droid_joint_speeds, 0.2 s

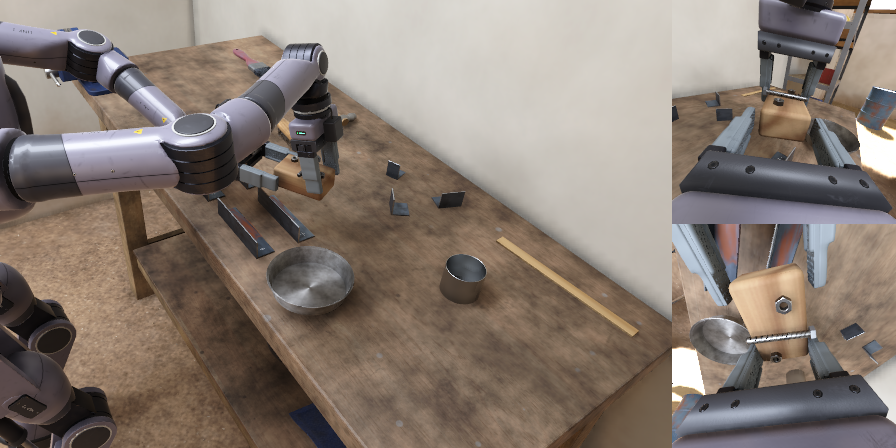R joints 99 35 -94 69 -98 95 -87, 577 -306 138, 11 -22 -97, 87 49 -1, 61. L joints 77 -6 -104 64 -60 -21 -35, 537 -237 123, 49 -87 0, -87 -49 0, 78. Torso joints 382. Camera 55 -984 715, 50 60 -62, 81 -58 9

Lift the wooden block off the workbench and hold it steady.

[0.00, 0.00, 0.00, 0.00, 0.00, 0.00, 0.00, 0.45, -0.01, -0.01, 0.01, -0.03, -0.04, 0.02, 0.03, 0.17, 0.000]
